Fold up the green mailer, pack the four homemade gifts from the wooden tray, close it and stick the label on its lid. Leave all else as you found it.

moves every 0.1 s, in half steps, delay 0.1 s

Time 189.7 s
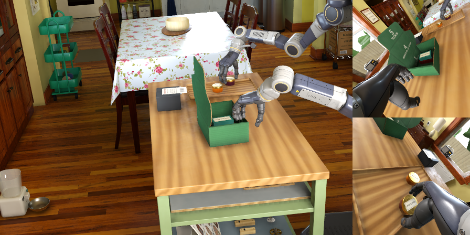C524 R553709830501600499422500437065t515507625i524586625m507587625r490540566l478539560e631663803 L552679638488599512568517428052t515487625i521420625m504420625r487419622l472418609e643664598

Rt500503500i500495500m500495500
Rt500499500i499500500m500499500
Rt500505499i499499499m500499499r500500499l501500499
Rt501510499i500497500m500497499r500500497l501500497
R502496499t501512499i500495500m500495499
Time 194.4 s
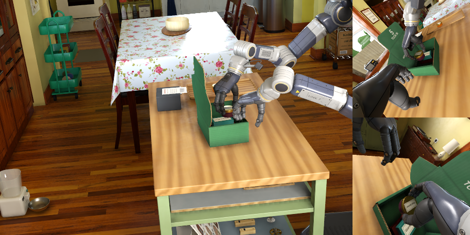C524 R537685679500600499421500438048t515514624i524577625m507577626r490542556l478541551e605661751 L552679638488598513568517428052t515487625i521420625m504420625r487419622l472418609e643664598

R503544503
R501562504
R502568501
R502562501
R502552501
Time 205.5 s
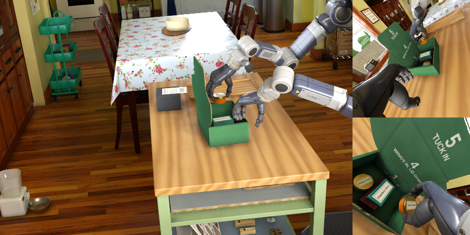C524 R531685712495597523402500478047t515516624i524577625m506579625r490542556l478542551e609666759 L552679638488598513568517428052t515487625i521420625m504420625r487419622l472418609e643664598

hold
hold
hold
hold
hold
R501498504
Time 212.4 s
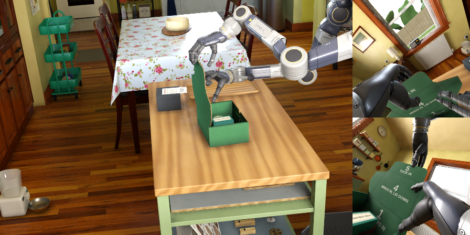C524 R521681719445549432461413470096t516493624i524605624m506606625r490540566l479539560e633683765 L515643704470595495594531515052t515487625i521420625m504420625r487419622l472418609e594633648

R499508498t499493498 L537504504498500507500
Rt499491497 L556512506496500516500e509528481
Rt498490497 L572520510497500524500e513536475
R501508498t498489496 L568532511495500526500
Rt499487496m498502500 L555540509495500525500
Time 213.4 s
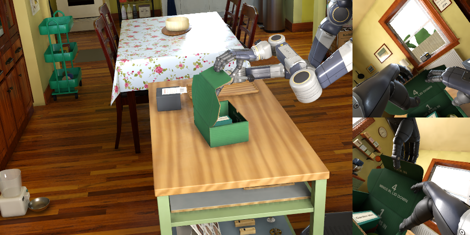C524 R521681719445548432462413469096t514494625i524605624m507603626r490540566l479539560e632683764 L536658707436576490575564512054t515487625i521418625m504418625r487420622l472417609e602652639

Rt502481493m497508499 L495552497496500516500i500505500m500504499
Rt502480493 L493538498497500511500m500505499r500499500
Rt502480492 L493524498498500507500
Rt502479492m500505499 L493516498
Rt502479491 L495510497501498502500m500505500
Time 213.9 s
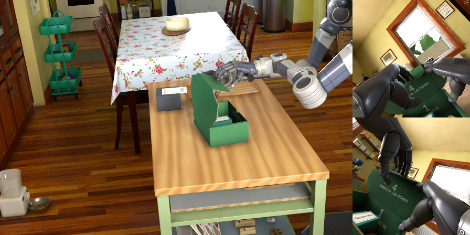C524 R520681719445548432462413469096t515492624i524605624m504608625r490540566l479539560e632683764 L535667707427567488567574511051t515487625i521422626m504418625r487419622l472417609e605657638

Ri500502500m501503499 L495508497500498500500i500501500
Rt502478490 Li500500499
Rm500501499 Lm500506499
Rt501478489 Li500498500
Ri500503499m500500499
Rt499494498i500497500m501494500 L495502497m500506499
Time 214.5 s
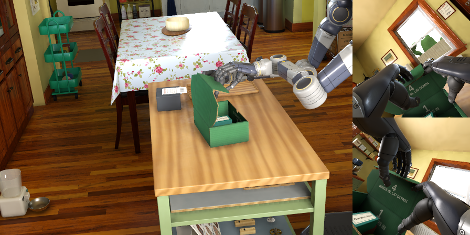C524 R520680719445548432462413470096t516490624i523604625m506609624r490540566l479539560e632683764 L535668707426567488566575511051t515487625i521422625m504419625r487419622l472417609e605657639

Rt498510501i500489500m501485501 L491494498502492493500i500499500
Rt498512500i501488500m501485501 L491484505502486487500
Rt498510500i501489500m500486501 L514468525503488482500
Ri500488500m500488500 L540460536503496482500m500502500e482478543
R508492506i500490500m500488500 L545470503503504489500e493490498
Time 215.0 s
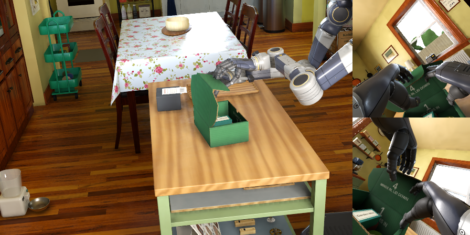C524 R520683719445549432460414469076t515501626i524590625m507593625r490540566l479539560e633683764 L535664709433572484570569517050t515487625i521420625m504423625r487419622l472417609e603655645

R515486514t500488498i500496500m500495500 L536490454501508496500m500500501e515514445
R517482520t500488499i500498500m500496500 L527506408499512498500m500498501e553552405
R513480523t500504500i500498500m500499500 L524512384500516500500m500496500e598584389
R512478526t500502500i500499500m500498500 L525512375501518502500m500497500e634596399
R507474531502502499500t500509499 L522510380501516504500e655588424
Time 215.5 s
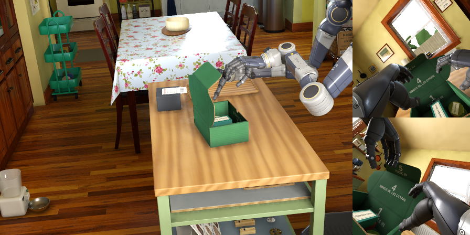C524 R522679724445549432461413469071t515496625i524581625m506582625r490540566l479539560e635684766 L544662695436576491575565511051t515487625i521419625m504422625r487419622l472417609e613664629

R495470539502504499500t500508499 L516506388499516504500e656572455
R485466546504506499500t500509499 L512502394499516504500e649554480
R477466549506510498500t500502500i500499500m500499500 L503500393502516506500e632538496
R469458555510514499500t500503501i500497500m500497500r500500499l500500499 L485494381502516514500e602510478
R464454559512516498500t500506500i500500499m500499500r499500500l500499500 L471490369504516520500
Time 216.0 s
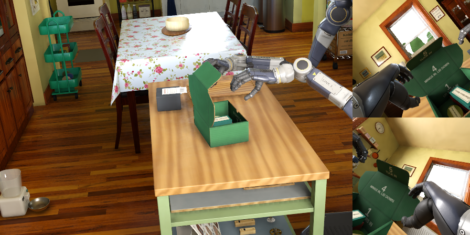C524 R520671735442551436458415469058t515508624i524580625m506581625r490540566l479539560e633682770 L548664665432574502574568499052t515487625i521419625m504420625r487419622l472417609e654682618

R460452554512514498500t500505500i500499500m500499500 L455492373502518520500
R456456541515512500500t500500499i500502500m500501500r500500501l500500501 L444492391501518523500
R455468516514508506500t500501500 L439488429499518525500
R458480492510500514500i500501500m500501500 L438488469494518527500
R455490470505490524500 L438488502487516527500
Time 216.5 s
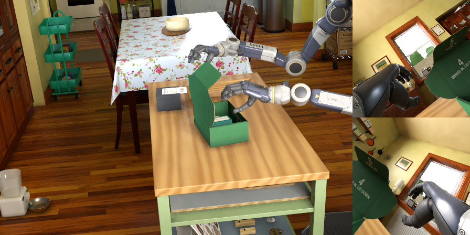C524 R508660747436558450455419463054t515511624i524580625m506580625r490540566l479539560e623675776 L534661636420559515557581488052t515487625i521419625m504420625r487419622l472417609e661669597

R453494454501484531500 L437490521483516528500
R461496453500484529500 L448494528486512523500
R474496462501488523500 L465498529490508516500
R488496474500492515500 L482496524493504511500
R497498484498496509500 L494496514
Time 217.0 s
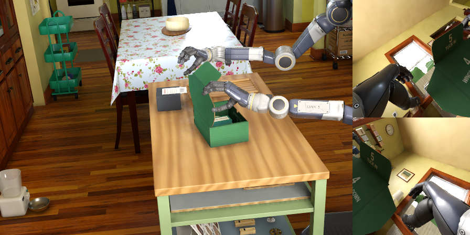C524 R496658736430544443479412457052t515513625i524580625m506580625r490540567l479539560e610666769 L518659641412543520537589471052t515487625i521419625m504420625r487419622l472417609e646667599

R502498493499498504500 L500498506499500502500
L501498504
hold
hold
hold
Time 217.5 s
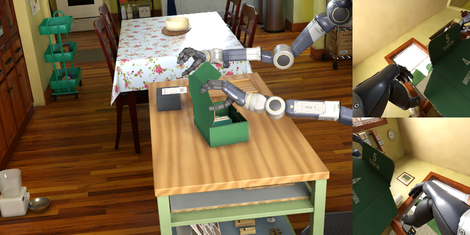C524 R495658734430541442484411457052t515513625i524580625m506580625r490540567l479539560e608664768 L517659642411541520534589470052t515487625i521419625m504420625r487419622l472417609e645668601

hold
R503498503
R504498505 L503496503
hold
hold
hold
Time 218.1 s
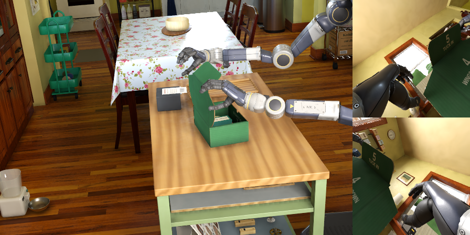C524 R495658734430541442484411457052t515513625i524580625m506580625r490540567l479539560e608664768 L517658643411541520534589470052t515487625i521419625m504420625r487419622l472417609e645668601

R499502490 L494500508
R498504480 L488504516
R507508481 L496508522
R521512485 L511512522
R538514493498502501500e532532503 L530516522502500499500
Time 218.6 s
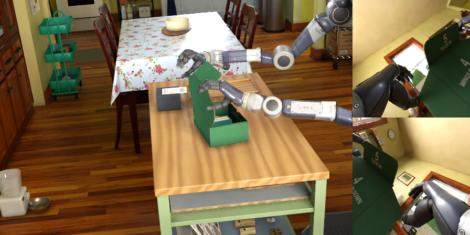C524 R495660731430541442484411457052t515513625i524580625m506580625r490540567l479539560e608665767 L515660646411541520534589470052t515487625i521419625m504420625r487419622l472417609e643670604

R548518498497504497500e545542505 L542518521504498499500
R547518504493512485500 L545516518512488492500
R542518506488520474500 L540516515522478483500t502500500
R534512500484528469500t503500500 L528508517527472479500
R525506492482530468500 L519502521529472479500t505501500
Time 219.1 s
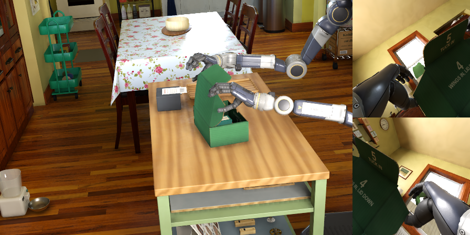C524 R506665732429547448467412466052t512514624i524580625m506580625r490540567l479539560e622677767 L525664650412546514544588485052t511487624i521419625m504420625r487419622l472417609e653680614

R520502483481526470500t505500500 L513504528530476483500t506500500e506540617
R516500478480520475500t505499500 L506506527529478485500t506499500e499522594
R513498475479514479500t505499500 L504504526530482489500t506499500e496510562
R511496476478510482500 L503500524531488493500e495504537
R511496480481506485500 L501498516524494497500
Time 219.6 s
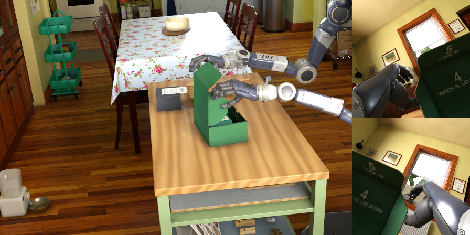C524 R511665728432555452442419490052t515513624i524580625m506580625r490540567l479539560e632682766 L527665657417555512556581518052t516486624i521419625m504420625r487419622l472417609e655689639

R506496486485504492500 L502498512516498499500t502500501
R503496491491502497500 L500498508510498499500
R505498494495500497500 L502496506
R503498497 L503496503502500501500t501501500
L502498501
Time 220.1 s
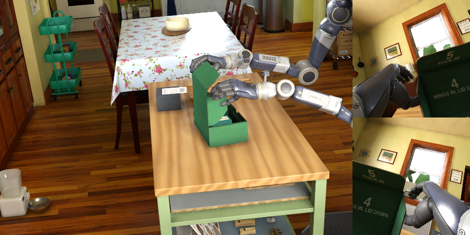C524 R512665725434554448437423499053t516513624i524580625m506580625r490540567l479539560e633683764 L527665659418555516557577528052t516486625i521419625m504420625r487419622l472417609e654689642

Rt502501501 Lt501501500
hold
R501498498t502497501i500503500m500504500 L500496500t501504500i500497500m500496500r500497500l500497500
R493490492504500493500t502487500i500512500m500512500 L490490501502500491500t501514500i500489500m500488500r500489500l500489498
R483482486508498485500t503478499i500519500m500520500 L478482503502502485500t501525498i500481500m500480500r500481500l500483495
R480478483511496486500t503477497i500513500 L472480504499506484500t502522498i500483500m500483500r500484500l500486495
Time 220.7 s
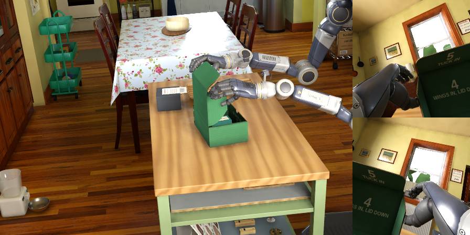C524 R511664724436556448435424498061t515509625i524585625m506585625r490540567l479539560e632683764 L526664659419556517559576529061t515491625i521415625m504415625r487415622l472413609e652689641

R483480484511496488500t503482496i500507500 L475482508497508484500t503519496i500491500r500490500
R490484482512494490500t503489497i500504500m500503500 L483484512492510488500
R495484483511492495500 L488484514491512490500
R501486481512488498500t503500500 L490486516489514493500t504500500
R504492480513486500500t503504501 L493490517488516495500t504497501
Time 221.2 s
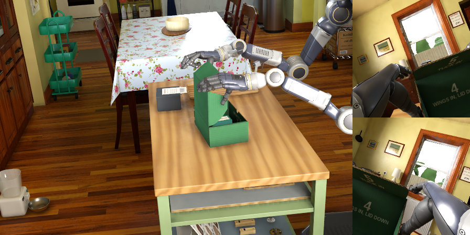C524 R507660720445568452428432486096t515482621i524601625m507601626r490540567l479539560e622677764 L520661662429568520571568519096t514518621i521399626m504398625r487398622l472399604e639683633

R506496479516474506500t503506502 L496492520482526497500t504494502
R508496479520462511500t504506502 L501496523477538499500t504494502
R515502487517464516500t505507503 L508504519479536506500t505494502
R522512491512474517500t505507502 L517514516483526513500t504494502
R533528498505484524500t503507502 L529528514485518519500t503494502
